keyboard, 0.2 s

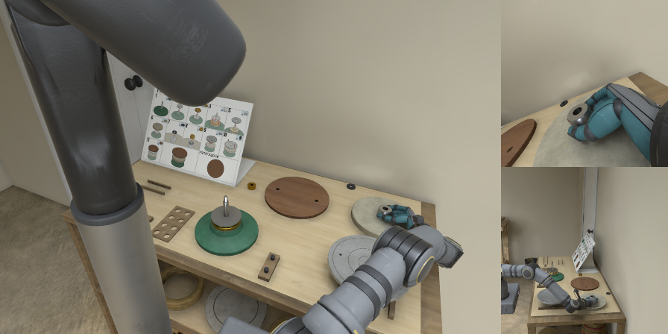R 426 654 753, -74 28 61, 63 0 77, 21, tips 13 14 104, 13 58 105, 6 37 58. Base. Camera 701, 1 55 84, 100 -2 0

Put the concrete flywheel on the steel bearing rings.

> x16 thumb 1 5 -2 index 1 -3 -2 middle 0 0 -1
